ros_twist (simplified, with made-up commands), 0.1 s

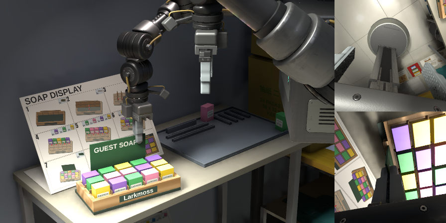R 534 -266 137, 2 1 -100, -58 82 0, 2. L 313 51 428, 0 0 -100, 0 -100 0, 110. Base. Camera 259 1253 821, 11 -92 -36, -99 -11 -2

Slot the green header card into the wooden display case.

right_twist: {linear: {x: 0.007, y: 0.004, z: -0.021}, angular: {x: -0.03, y: 0.05, z: 0.00}}
right_gripper: {position: 0.000}
left_twist: {linear: {x: 0.000, y: 0.000, z: 0.000}, angular: {x: 0.00, y: 0.00, z: 0.00}}
left_gripper: {position: 0.110}
cmd_vel: {linear: {x: 0.000, y: 0.000}, angular: {z: 0.00}}
